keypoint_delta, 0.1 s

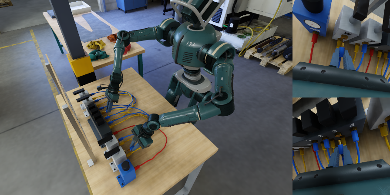R -260 783 695, -30 85 -42, -54 22 82, 14. L -87 784 433, -51 85 -12, -53 -20 82, 14. Base. Camera 870, -2 70 71, 100 2 0

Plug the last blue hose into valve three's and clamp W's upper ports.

R499500499493503512508497490 L499500499508503490493497512 B500500500
